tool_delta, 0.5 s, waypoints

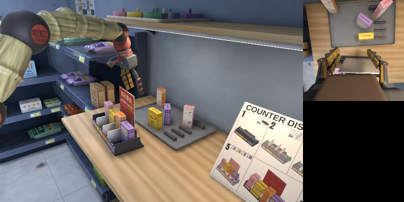R -74 358 984, 23 96 15, 58 -1 -81, 96. Base. Camera 565, 1 39 92, 100 -2 0

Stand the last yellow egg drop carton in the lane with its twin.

R543570593503485497500 B500500500
